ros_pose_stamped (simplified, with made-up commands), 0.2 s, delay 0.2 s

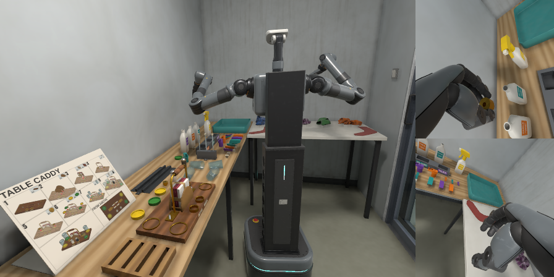R 439 -348 440, 0 0 -100, 71 71 0, 46, tips 17 15 124, 26 78 125, 6 78 125, -15 78 121. L 437 551 381, -10 15 -98, -94 -33 4, 20, tips 16 -27 123, 25 -63 125, 6 -64 124, -14 -42 57. Base. Camera -1285 306 545, 96 10 -27, 9 -99 -6
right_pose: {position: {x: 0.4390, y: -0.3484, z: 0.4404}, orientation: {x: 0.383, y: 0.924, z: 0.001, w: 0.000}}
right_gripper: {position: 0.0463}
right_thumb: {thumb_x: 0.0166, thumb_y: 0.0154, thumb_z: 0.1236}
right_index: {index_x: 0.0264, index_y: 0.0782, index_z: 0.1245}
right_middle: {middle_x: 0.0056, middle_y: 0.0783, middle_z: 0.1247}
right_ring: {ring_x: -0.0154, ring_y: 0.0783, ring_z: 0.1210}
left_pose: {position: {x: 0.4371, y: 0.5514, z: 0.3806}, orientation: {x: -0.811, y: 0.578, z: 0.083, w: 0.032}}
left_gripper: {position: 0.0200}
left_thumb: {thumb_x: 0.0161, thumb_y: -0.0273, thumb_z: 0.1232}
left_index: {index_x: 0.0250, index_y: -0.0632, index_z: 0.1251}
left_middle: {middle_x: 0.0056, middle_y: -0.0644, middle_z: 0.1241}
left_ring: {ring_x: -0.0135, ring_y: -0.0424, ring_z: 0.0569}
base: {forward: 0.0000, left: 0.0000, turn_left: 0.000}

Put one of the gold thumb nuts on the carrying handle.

right_pose: {position: {x: 0.4393, y: -0.3482, z: 0.4401}, orientation: {x: 0.383, y: 0.924, z: 0.001, w: 0.000}}
right_gripper: {position: 0.0465}
right_thumb: {thumb_x: 0.0167, thumb_y: 0.0155, thumb_z: 0.1236}
right_index: {index_x: 0.0261, index_y: 0.0780, index_z: 0.1246}
right_middle: {middle_x: 0.0056, middle_y: 0.0785, middle_z: 0.1247}
right_ring: {ring_x: -0.0155, ring_y: 0.0778, ring_z: 0.1210}
left_pose: {position: {x: 0.4369, y: 0.5512, z: 0.3810}, orientation: {x: -0.811, y: 0.578, z: 0.083, w: 0.032}}
left_gripper: {position: 0.0051}
left_thumb: {thumb_x: 0.0167, thumb_y: -0.0348, thumb_z: 0.1214}
left_index: {index_x: 0.0250, index_y: -0.0599, index_z: 0.1243}
left_middle: {middle_x: 0.0056, middle_y: -0.0602, middle_z: 0.1224}
left_ring: {ring_x: -0.0133, ring_y: -0.0421, ring_z: 0.0567}
base: {forward: -0.1268, left: -0.0041, turn_left: 0.063}
